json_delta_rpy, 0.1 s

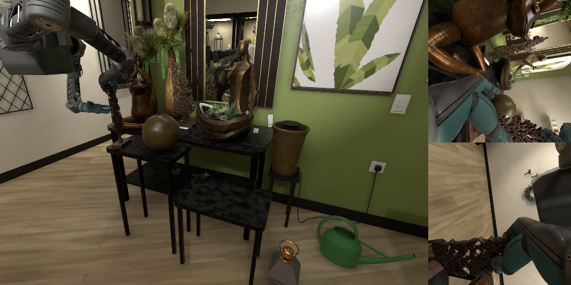R 299 -64 1006, -4 57 -82, -100 -7 0, 3, tips 17 35 124, 21 54 125, 3 52 125, -12 47 121. L 157 141 902, 53 -80 28, -83 -42 38, 96, tips 15 12 123, 21 -106 124, 4 -106 125, -13 -107 122. Base. Camera 641 -1230 1168, 17 91 -37, 98 -18 2

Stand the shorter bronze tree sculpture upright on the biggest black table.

{"right": {"position": {"x": -0.2, "y": 0.0, "z": 14.4}, "grip": 0.00, "thumb": {"thumb_x": -0.7, "thumb_y": -0.9, "thumb_z": 0.8}, "index": {"index_x": -0.5, "index_y": -1.2, "index_z": 0.2}}}
